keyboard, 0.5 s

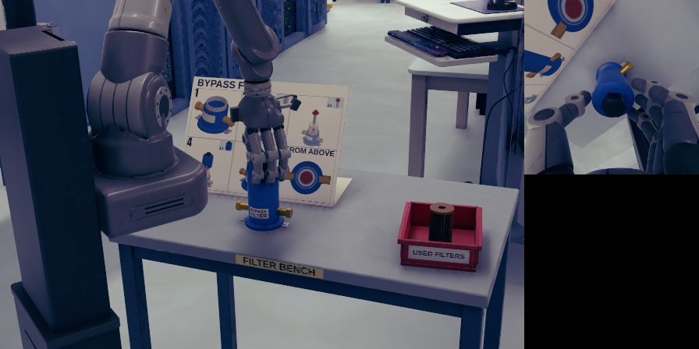R -23 633 1614, 1 100 -3, 36 -3 -93, 77, tips 0 -48 176, 30 41 178, 0 52 179, -30 41 178. Base. Camera 768, -1 37 93, 100 3 0

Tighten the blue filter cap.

> a5 r102 s11 z45 thumb 0 -16 0 index 0 17 0 middle 0 11 0 ring 0 16 0
